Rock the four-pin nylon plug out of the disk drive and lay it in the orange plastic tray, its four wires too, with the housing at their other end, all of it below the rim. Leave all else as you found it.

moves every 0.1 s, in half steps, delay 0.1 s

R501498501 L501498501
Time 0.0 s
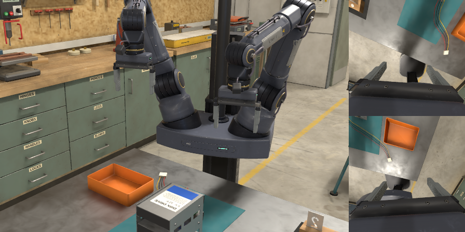C520 R465599570500600500405500530110e462533648 L546618537500600500404500530110e599534588

B501503498
B503511492
B507523485
B511534477
B514545470
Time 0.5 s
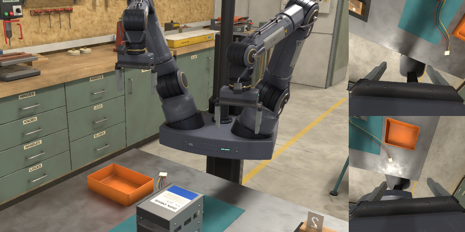C520 R468599569501600500406501533110e466533647 L547618534501600500405500532110e601534584

B517553464
B519558460
B521563456
R501500501 B521564456
B522564456
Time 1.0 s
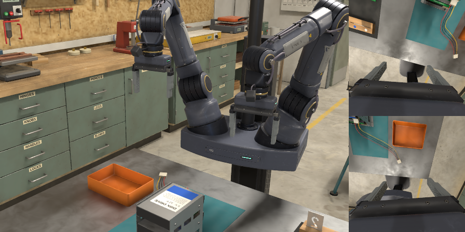C520 R482599562500600500411500546110e489533640 L556618515500600500411500545110e616534560

B521562457
B519559459
B516551465
B514544470
B511534477
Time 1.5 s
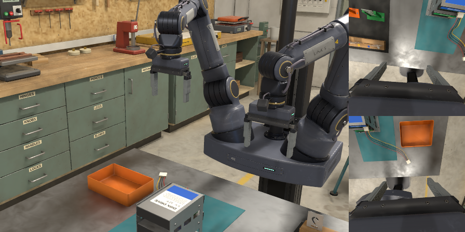C520 R496599552500600500418500558110e514533629 L562618496500600500418500557110e627534531

B507522485
hold
hold
hold
R503504491500500500460 B500501500
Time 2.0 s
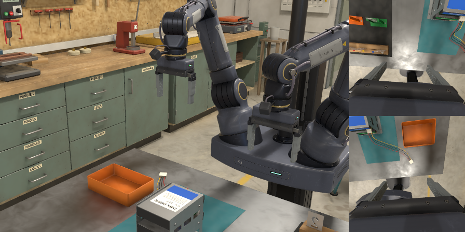C520 R498599550500600500421500561110e522533624 L563618491500600500420500560110e630534521

R507512476500500500460
R511522455500500500460
R513532438
R516542418499500501460
R519548409499500501460
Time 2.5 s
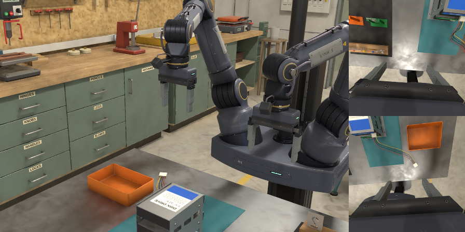C520 R501605539500600500421500561076e518534616 L563618491500600500420500560110e631534521

R522550404499500501472
R520552402
R519552404
R517554402
R514558405
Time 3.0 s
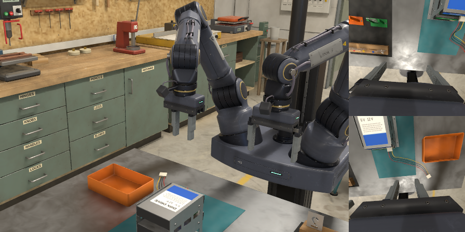C520 R505618514500600500421500561042e512540592 L563618491500600500420500560110e631534521

R509562411
R502562424
R495558442
R495542462
R495526476
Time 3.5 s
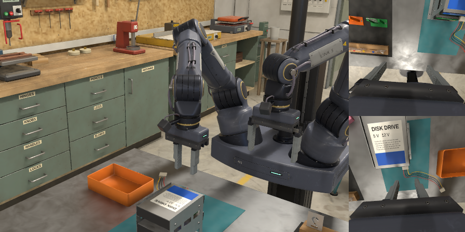C520 R506634494500600500421500561042e510552570 L563618491500600500420500560110e631534521

R498512490499498501500
hold
hold
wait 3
R500496503
R499496504
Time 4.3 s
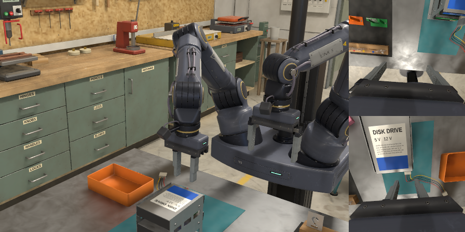C520 R506636492500600500420500560042e510555567 L563618491500600500420500560110e631534521

hold
hold
hold
R499506501
R497514500
R493526499
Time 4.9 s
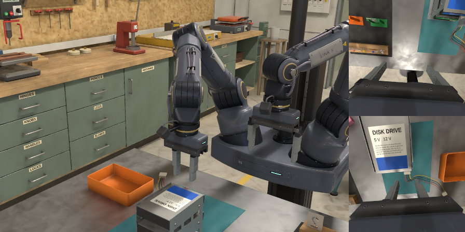C520 R506636492500600500420500560042e510555567 L563618491500600500420500560110e631534521

R491532494
R490532493501502499500
R491526494
R493520496
R496514496
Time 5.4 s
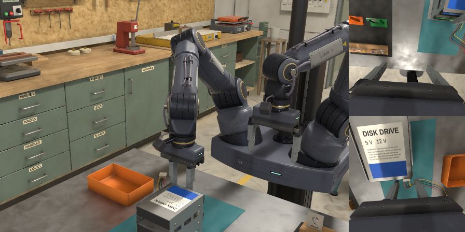C520 R504643490500600501421500561042e508559564 L563618491500600500420500560110e631534521

hold
R500500500
hold
R501498501499500501460
R501498501500500500460
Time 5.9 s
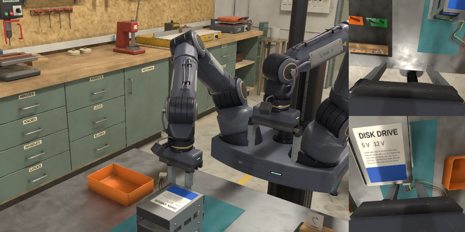C520 R503646489500600500421500561042e508560563 L563618491500600500420500560110e631534521

R501498501500500500460
hold
hold
hold
R500500503500500500469
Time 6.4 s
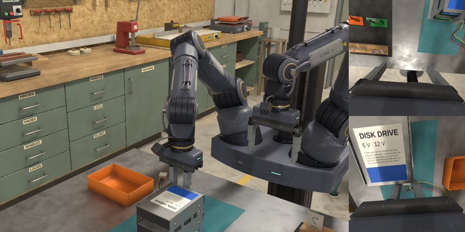C520 R503646489500600500421500561023e508560563 L563618491500600500420500560110e631534521

hold
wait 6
R504500507
R509500511500498500500
R509500511500494500500
R509498514501490499500
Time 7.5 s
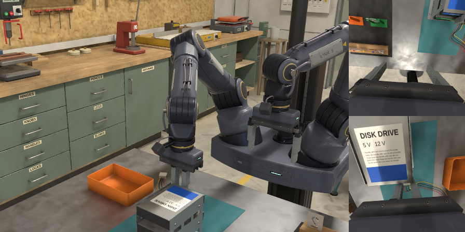C520 R503646489499600499420500561020e508559563 L563618490500600500420500560110e631534521

R510498513503496497500
R511498511503506497500
R511498511504512499500
R511498511504512499500
R510498513503504497500
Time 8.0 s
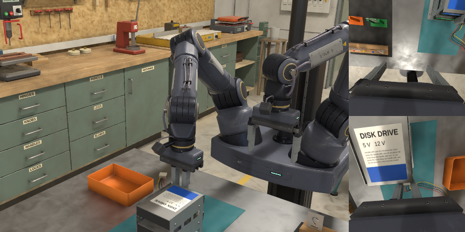C520 R503646489499600499421500561020e508559564 L563618491500600500420500560110e631534521

R510498513503494497500
R509498514503488497500
R509498514504486499500
R510498513504496499500
R513498513504506499500
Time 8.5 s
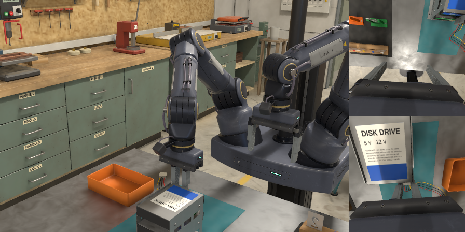C520 R503646490499600499419500558020e508559564 L563618491500600500420500560110e631534521

R513498513501512499500
R513498513503512497500
R511498514503504497500
R510498515504494499500
R510498515504486499500
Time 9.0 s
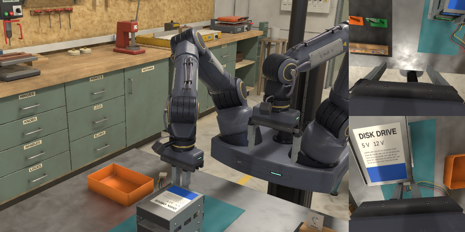C520 R503646490499600498422500563020e509558564 L563618491500600500420500560110e631534521

R510498515506486497500
R511498514503496497500
R513500513503506497500e494506500
R513498513503512497500
R513498513506514497500
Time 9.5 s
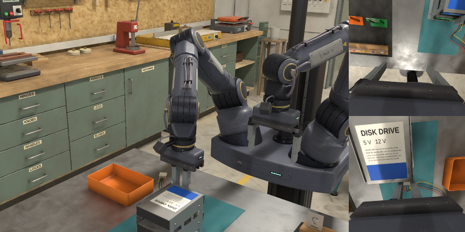C520 R503646490499600498420500561020e508558565 L563618491500600500420500560110e631534521

R511498514506504497500
R510500515504492499500
R510500515503486497500
R510500515503488497500
R511500514504496499500
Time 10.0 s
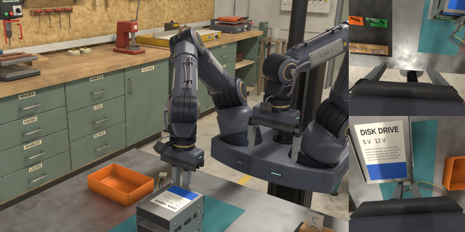C520 R504646490499600498419500559020e508558565 L563618491500600500420500560110e631534521

R510500510504506499500
R507500504501512499500
R503498500500514500500
R501498501500504500500
R500498503500492500500
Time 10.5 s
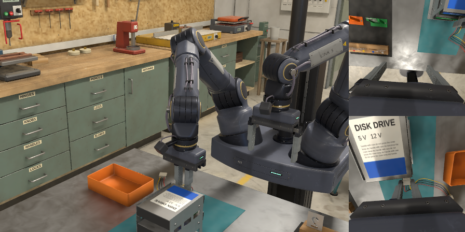C520 R505646492500600500423500564020e509558565 L563618491500600500420500560110e631534521

R499498504500486500500
R499498504500486500500
hold
hold
hold
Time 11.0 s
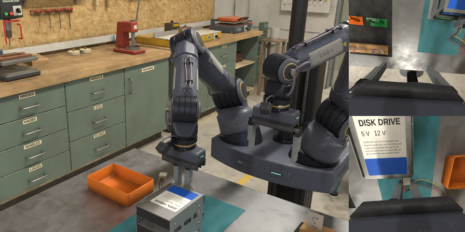C520 R505646492500600500418500557020e508558565 L563618491500600500420500560110e631534521

R509498508
R514496520500504500500
R517486534500508500500
R513472544500512500500
R501452548497516500500
R486434548497520500500
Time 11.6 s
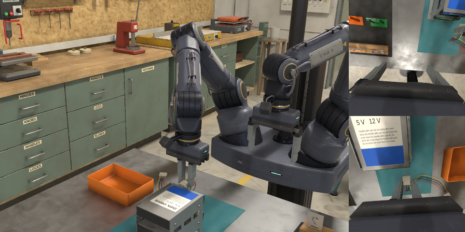C520 R507644497500600500420500560020e509553570 L563618491500600500420500560110e631534521

R477420553499524501500
R472416557499524501500
R471420564499522501500
R468424570499520501500
R464432577500522503500
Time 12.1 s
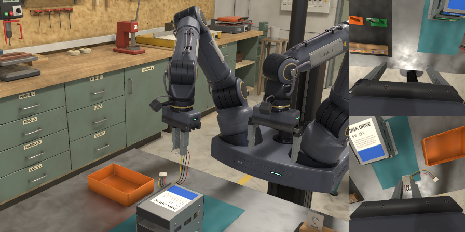C520 R502624512499600498434501575020e511542587 L563618491500600500420500560110e631534521

R461440582500522503500
R460448587499522501500
R460454590499522501500
R459458591499522501500
R460458587497522503500
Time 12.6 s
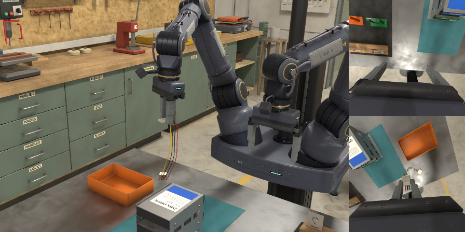C520 R492610533496600497450501587020e516535608 L563618491500600500420500560110e631534521

R466454578499518501500
R474450561500510500500
R485440536501504501500
R493434516501502501500
R497432500500504500500
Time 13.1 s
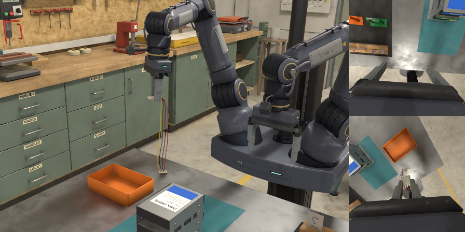C520 R483597550495600496461502592020e521533622 L563618491500600500420500560110e630534521

R493438493500508500500
R489440486500514500500
R486440483500518500500
R483442478497520500500
R478444471497520500500
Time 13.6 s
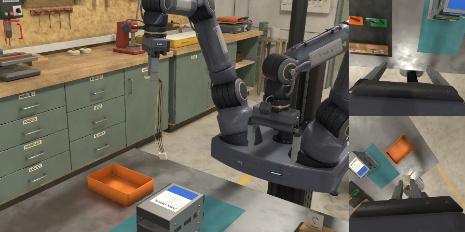C520 R481581548494600497470502595020e520533618 L563618491500600500420500560110e630534521

R476460465500518500500
R473478459500518500500
R468492452500520500500
R468500449497520500500
R468508449497520500500
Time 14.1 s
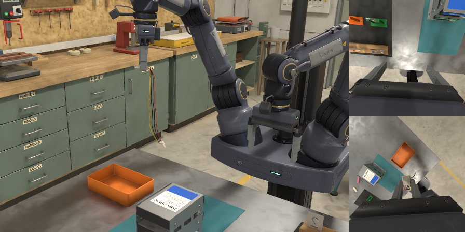C520 R474572538495600497487502599020e515536605 L563618491500600500420500560110e631534521

R471512455499518501500
R474512464499518501500
R478512468497520500500
R481512476497520500500
R484512482499518499500
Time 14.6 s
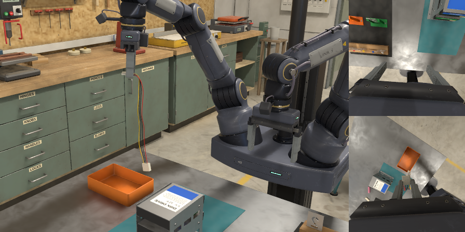C520 R466575526494600496504504600020e510542591 L563618491500600500420500560110e631534521

R490510487500516500500
R494510492500512500500
R499506496
hold
hold
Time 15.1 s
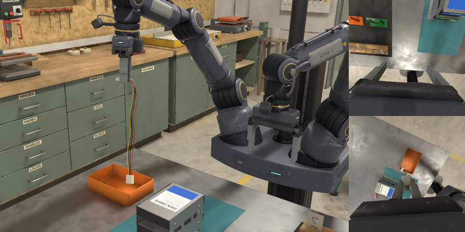C520 R463578523494600497516504599020e508544586 L563618491500600500420500560110e631534521

hold
hold
hold
hold
R503498503
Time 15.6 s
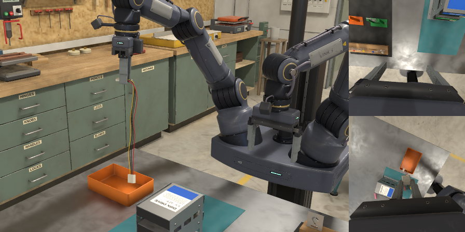C520 R463578523494600497516504599020e508544586 L563618491500600500420500560110e631534521

hold
hold
hold
hold
hold
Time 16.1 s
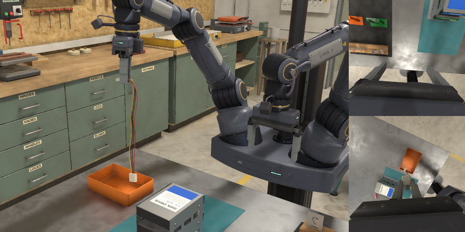C520 R463578523494600497516504599020e508544587 L563618491500600500420500560110e631534521

hold
hold
hold
hold
hold
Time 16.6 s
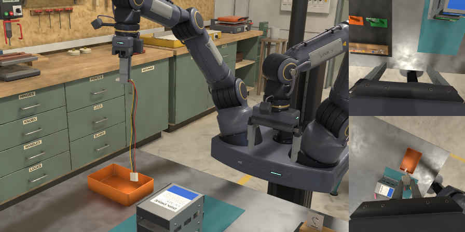C520 R463578523494600497516504599020e508544586 L563618491500600500420500560110e631534521

hold
hold
hold
hold
hold
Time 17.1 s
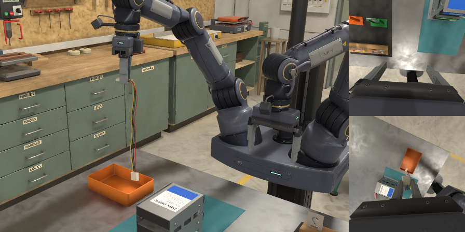C520 R463578523494600497516504599020e508544586 L563618491500600500420500560110e631534521

hold
hold
hold
hold
hold
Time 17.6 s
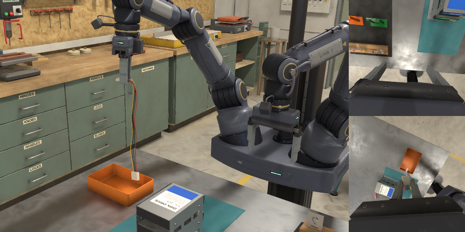C520 R463578523494600497516504599020e508544586 L563618491500600500420500560110e631534521

hold
hold
hold
hold
hold
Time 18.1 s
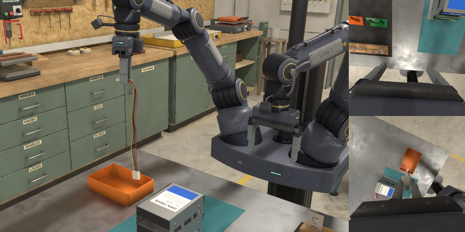C520 R463578523494600497516504599020e508544586 L563618491500600500420500560110e631534521

hold
hold
hold
hold
hold
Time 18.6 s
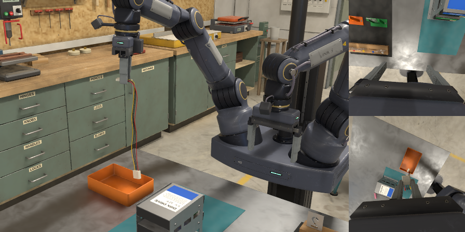C520 R463578523494600497516504599020e508544586 L563618491500600500420500560110e631534521

hold
hold
hold
hold
hold
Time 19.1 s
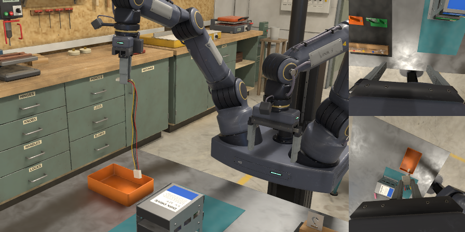C520 R463578523494600497516504599020e508544586 L563618491500600500420500560110e631534521

hold
hold
hold
hold
hold
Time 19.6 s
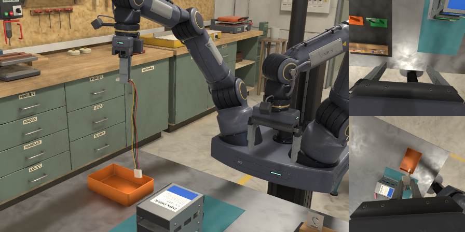C520 R463578523494600497516504599020e508544586 L563618491500600500420500560110e631534521

hold
hold
hold
hold
R503508503
R503522503e492498514
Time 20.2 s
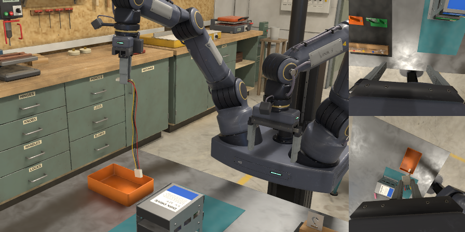C520 R463578523494600497516504599020e508544586 L563618491500600500420500560110e631534521

R499544504
R494560506
R492566509500496500500
R485562513501490499500
R476554519501478496500
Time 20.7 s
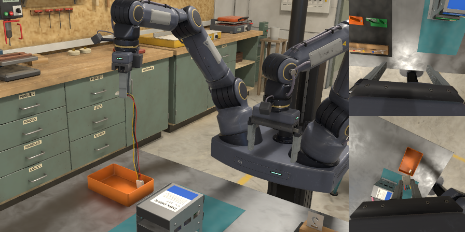C520 R462589523494600497516504599020e507543591 L563618491500600500420500560110e631534521

R469548526503468494500
R468548527504464496500
R472548526504464496500
R479550519503464497500
R487548513501462499500
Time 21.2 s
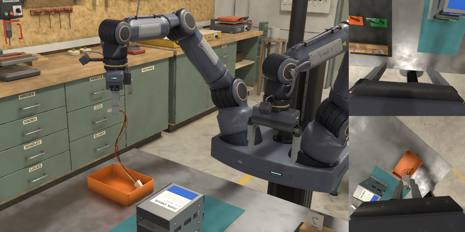C520 R454604529499600499489501599020e501546593 L563618491500600500420500560110e631534521

R496546507503462500500
R503544503501462501500
R507546499500462500500
R511546497500464500500
R515548493500462500500
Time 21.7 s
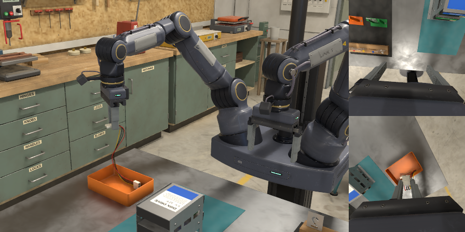C520 R453617530500600500456500590020e498549594 L563618491500600500420500560110e631534521

R518548490500462500500
R518542490500462500500
R517536488500462500500
R518528487500462500500
R520528486500462500500
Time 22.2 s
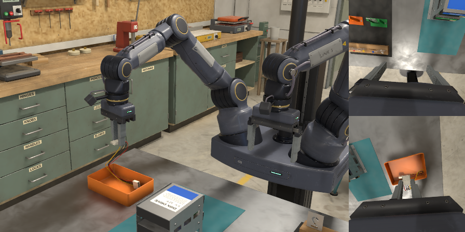C520 R457629528500600500429500570020e496551593 L563618491500600500420500560110e631534521

R521526484500462500500
R521526484500464500500
R522526483500464500500
R524526481500462500500
R521524484499462501500
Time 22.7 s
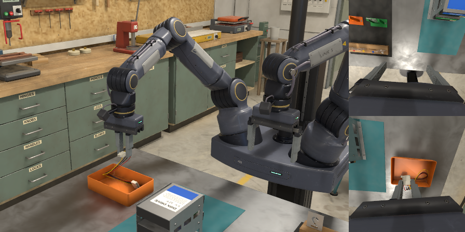C520 R462636523500600500409500542020e494553591 L563618491500600500420500560110e631534521

R518522487500462500500
R515522487500462500500
R515522487500464500500e487518493
R515524490500462500500
R514526491500462500500
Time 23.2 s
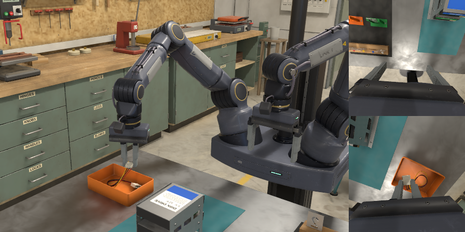C520 R466642519500600500400500509020e492556588 L563618491500600500420500560110e631534521

R511524491500464500500
R508524494500464500500
R504522496500462500500
R503520497500462500500
R503516500500468500500
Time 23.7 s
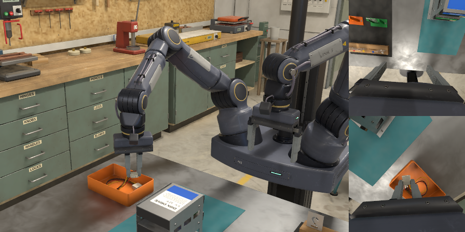C520 R468649517500600500403500475020e490560586 L563618491500600500420500560110e631534521

R503514500500472500500
R503510500499480501500
R501506501499488501500
R501500501500494500500
R501498501
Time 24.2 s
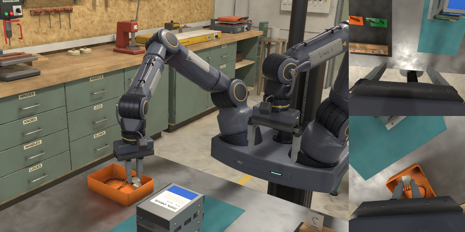C520 R469653517499600500411499454020e488562586 L563618491500600500420500560110e631534521

hold
hold
R497502503500496500500
R492508503500492500500
R486522503500488500500
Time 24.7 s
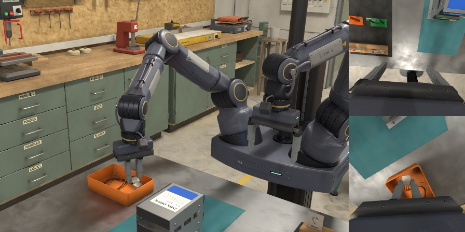C520 R468653517500600500412500452020e488563586 L563618491500600500420500560110e631534521

R484534504500488500500
R489544503500492500500
R496546501
R501540501
R501528501
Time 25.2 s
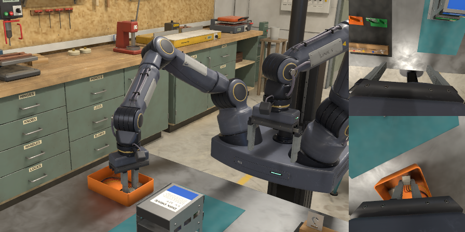C520 R465663517500600500416500446020e485568584 L563618491500600500420500560110e631534521

R501514501
hold
hold
hold
R501498501500500500511
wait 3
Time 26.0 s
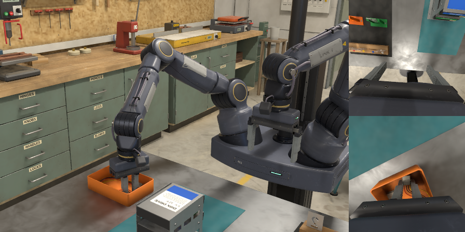C520 R465666517500600500416500446020e484570583 L563618491500600500420500560110e631534521

hold
hold
R501492501
R501484501
R503466500
